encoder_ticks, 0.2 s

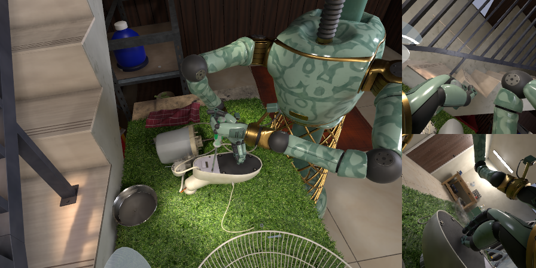R joints 103 18 -12 131 -71 83 -36, 286 -113 99, 36 36 -86, 37 79 49, 3, tips 13 34 103, 18 50 105, 4 50 105. L joints 73 15 82 105 -55 21 33, 320 -184 298, -38 -92 4, -92 37 -10, 0, tips 30 -57 88, 16 -31 53, 5 -32 51. Torso joints 473. Camera 730 144 740, -52 -48 -71, -60 79 -10
3215,2257,1908,3541,1235,2989,1634,3,13,34,103,18,50,105,4,50,105,2880,2216,2980,3240,1427,2288,2419,0,30,-57,88,16,-31,53,5,-32,51,473

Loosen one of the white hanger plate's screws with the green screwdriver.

3205,2256,1915,3528,1243,2983,1637,29,12,8,106,18,49,105,4,50,105,2890,2146,2916,3291,1612,2597,2274,0,28,-61,85,16,-34,49,5,-34,47,472
